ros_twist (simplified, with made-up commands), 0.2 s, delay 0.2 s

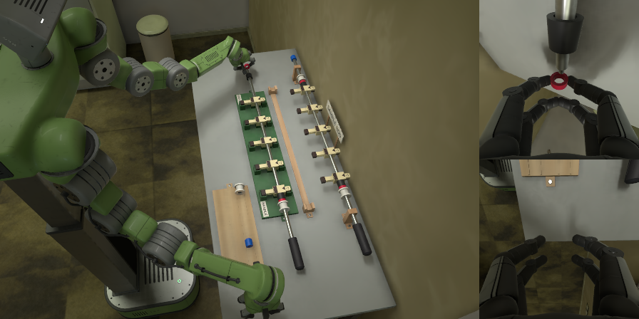R 460 -468 137, 0 2 -100, 100 1 0, 41, tips 19 -29 146, 18 29 147, -18 29 146, -18 -29 146. L 615 657 58, 35 50 -79, -91 0 -40, 19, tips 19 17 145, 18 -18 146, -18 -5 141, -18 4 141. Base. Camera 373 -697 1231, 8 56 -82, 99 -17 -1

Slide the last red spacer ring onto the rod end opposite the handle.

right_twist: {linear: {x: 0.000, y: 0.000, z: 0.000}, angular: {x: 0.00, y: 0.00, z: 0.00}}
right_gripper: {position: 0.042}
right_thumb: {thumb_x: 0.000, thumb_y: 0.000, thumb_z: 0.000}
right_index: {index_x: 0.000, index_y: 0.000, index_z: 0.000}
right_middle: {middle_x: 0.000, middle_y: 0.000, middle_z: 0.000}
right_ring: {ring_x: 0.000, ring_y: 0.000, ring_z: 0.000}
left_twist: {linear: {x: -0.005, y: -0.047, z: -0.009}, angular: {x: 0.00, y: 0.00, z: 0.00}}
left_gripper: {position: 0.005}
left_thumb: {thumb_x: 0.000, thumb_y: 0.000, thumb_z: 0.000}
left_index: {index_x: 0.000, index_y: 0.000, index_z: 0.000}
left_middle: {middle_x: 0.000, middle_y: 0.000, middle_z: 0.000}
left_ring: {ring_x: 0.000, ring_y: 0.000, ring_z: 0.000}
cmd_vel: {linear: {x: 0.000, y: 0.000}, angular: {z: 0.00}}
